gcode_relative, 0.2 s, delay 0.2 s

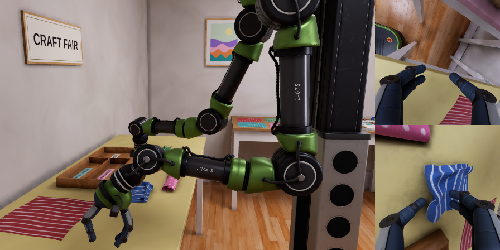R 540 -349 842, 0 49 -87, 0 87 49, 45, tips 0 -32 146, 12 30 147, -12 31 147. L 496 219 903, 21 0 -98, 95 24 20, 46, tips 0 32 145, 12 -31 147, -12 -31 147. Base. Camera 247 924 1326, 6 -98 -18, -100 -6 1

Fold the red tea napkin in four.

T1 G91 G1 X0.7 Y-3.1 Z5.9 A0.0 B0.0 C0.0 S46.5
T2 G91 G1 X0.0 Y0.0 Z0.0 A0.0 B0.0 C0.0 S46.3
